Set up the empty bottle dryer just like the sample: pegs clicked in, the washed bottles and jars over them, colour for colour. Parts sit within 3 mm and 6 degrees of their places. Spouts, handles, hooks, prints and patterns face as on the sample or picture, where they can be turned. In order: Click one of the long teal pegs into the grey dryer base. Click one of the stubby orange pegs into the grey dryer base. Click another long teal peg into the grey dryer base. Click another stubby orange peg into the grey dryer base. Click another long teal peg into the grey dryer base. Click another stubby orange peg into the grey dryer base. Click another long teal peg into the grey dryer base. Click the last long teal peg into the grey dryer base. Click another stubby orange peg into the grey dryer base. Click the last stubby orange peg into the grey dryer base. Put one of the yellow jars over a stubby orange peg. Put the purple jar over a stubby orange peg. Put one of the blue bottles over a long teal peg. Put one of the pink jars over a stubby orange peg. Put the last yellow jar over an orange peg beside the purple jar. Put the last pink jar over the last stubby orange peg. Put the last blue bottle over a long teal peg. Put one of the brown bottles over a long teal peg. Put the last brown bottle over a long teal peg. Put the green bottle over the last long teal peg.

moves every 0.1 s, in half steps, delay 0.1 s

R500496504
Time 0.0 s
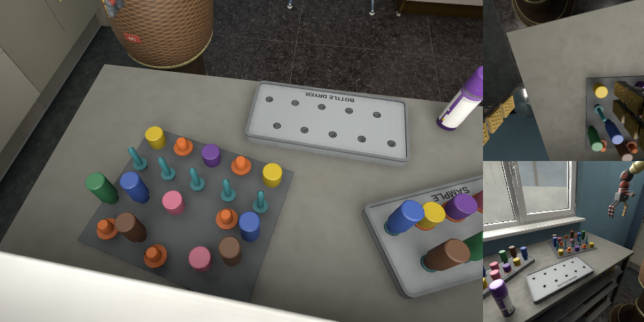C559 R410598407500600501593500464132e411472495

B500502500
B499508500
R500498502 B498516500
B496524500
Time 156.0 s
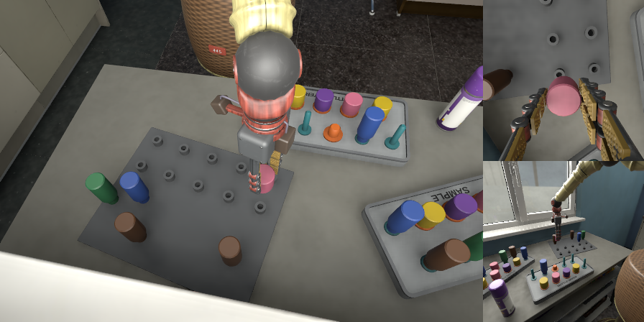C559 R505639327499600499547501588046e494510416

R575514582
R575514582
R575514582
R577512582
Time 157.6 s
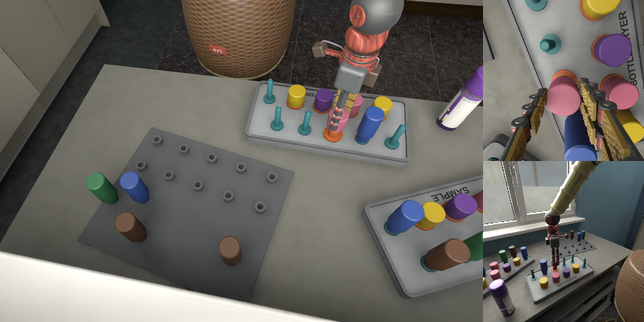C559 R548652371500600500547501588046e517503434

hold
R502514502
R504532502500502500500
R502540502
R500532502
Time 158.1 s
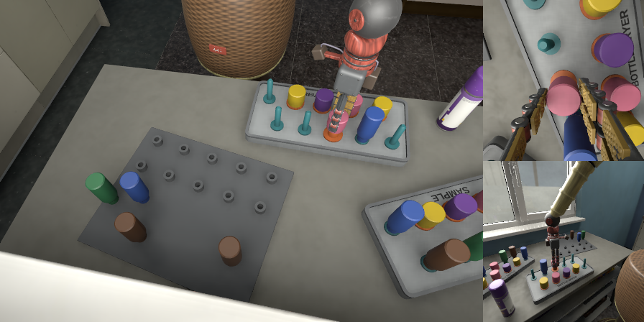C559 R549657371499600500548500588046e518507431

R498520502
R498514504500500500512
hold
hold
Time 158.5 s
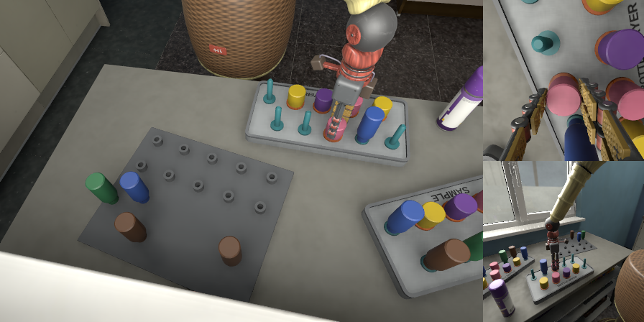C559 R549662371499600500548500588046e519509430

hold
hold
hold
hold
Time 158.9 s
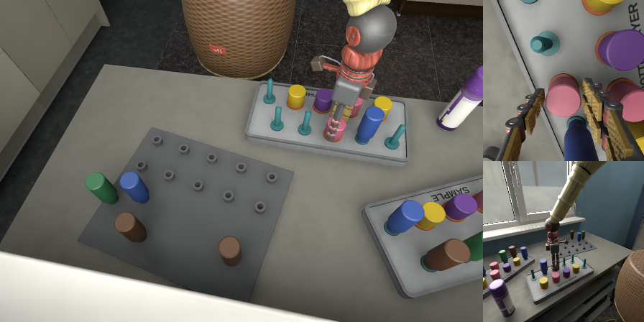C559 R549662371499600500548500588058e519509429

hold
R498470504
R494442501
R475420493498502500500
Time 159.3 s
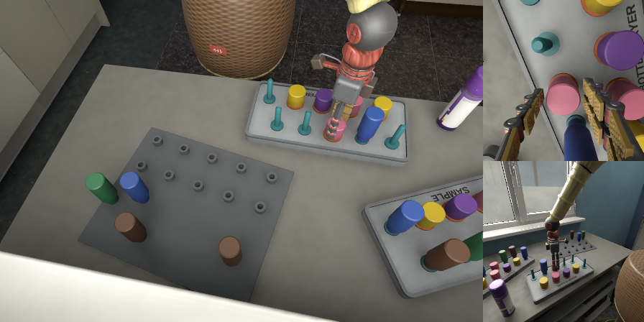C559 R549657371499600500548500588058e518506432

R447420486500506500500
R417438474500510500500
R397462465502512500500
R388482460500514500500
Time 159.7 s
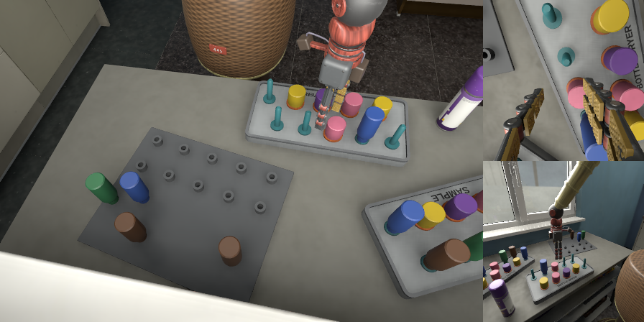C559 R534645366500600500553500585058e508499435

R388486458500514500500
R388486462500514502500
R387484464500514502500
R387486464500514502500
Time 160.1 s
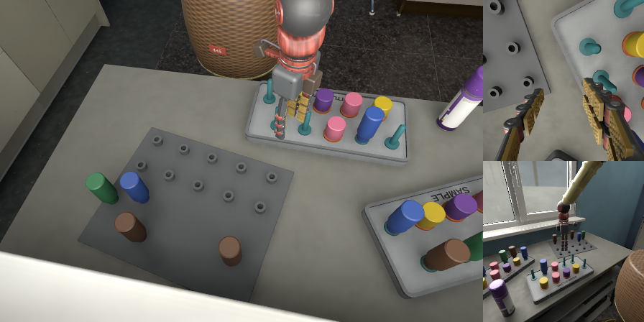C559 R511642358500600500561500579058e497498432

R388488462500514502500
R388488462500514502500
R388486460498514502500
R388484462498514502500
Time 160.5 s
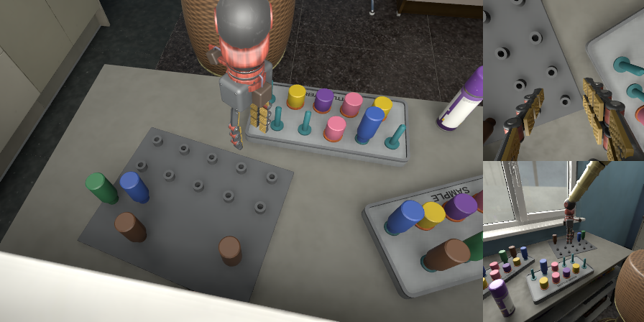C559 R488640350501600500569499573058e486500428

R388486462498514502500
R388486462500514502500
R388486462500514502500
R388484460500514502500
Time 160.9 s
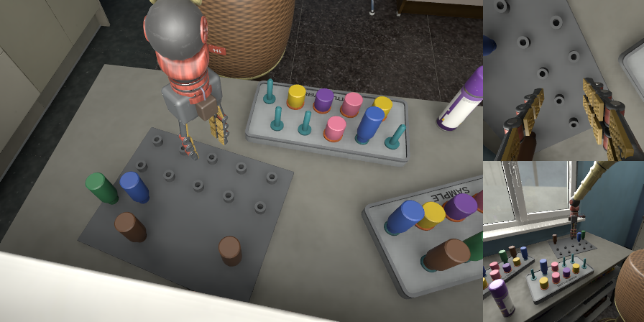C559 R465638341500600500576499566058e475503424

R388486462500514502500
R388490462498514502500
R389498465498512502500
R397506467498512502500
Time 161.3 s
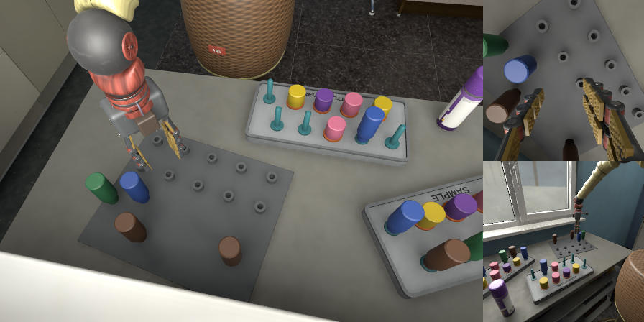C559 R443637333500600500581500558058e464508419

R411516471500510502500
R438520478500508502500
R463522490
R484512498498502502500
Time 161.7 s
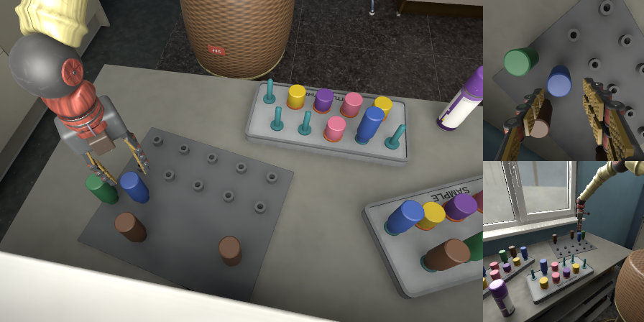C559 R429641328500600501585499553058e457516414

hold
hold
hold
R500520502
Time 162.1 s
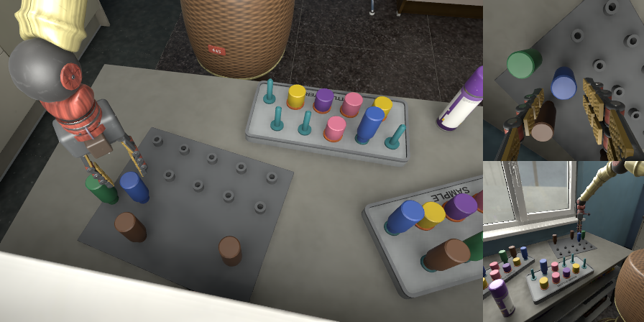C559 R428642329500600500585500553058e457516414

R500544504
R499556506
R498546504500500500483
R500532504
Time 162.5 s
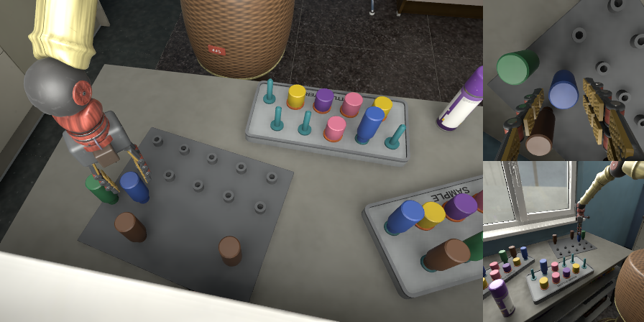C559 R428651328500600500585500553058e456521411

R500522504
R500508502498500500500
hold
hold
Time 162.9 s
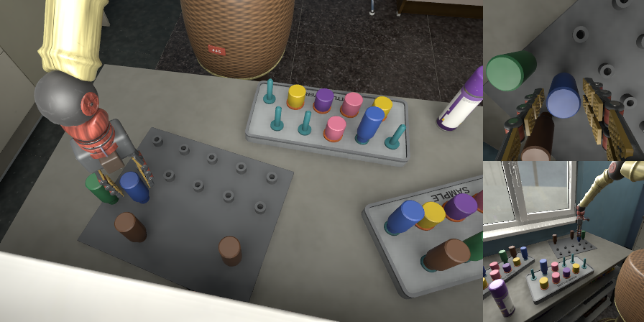C559 R428655329500600500585500553051e455523411

hold
hold
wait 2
R500472504
R505446509
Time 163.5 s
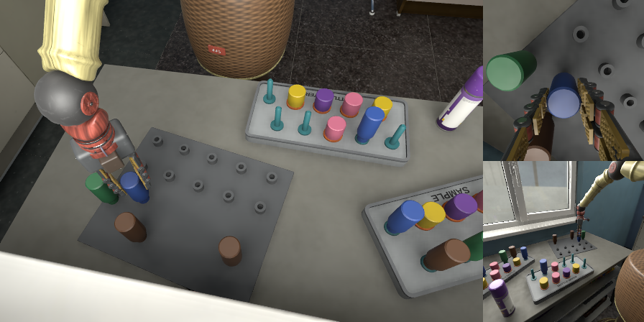C559 R428655329500600500585500553042e455522411

R525430527500502500500
R548436552
R569450567500502500500
R576462574500504500500
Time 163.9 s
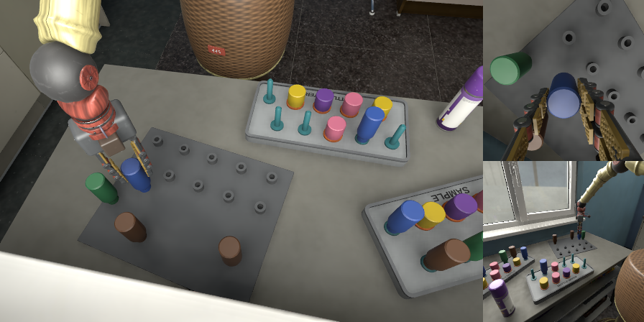C559 R435642335499600500585501552042e461509420

R579472578
R577470576502504498500
R577470576
R577470578500504498500
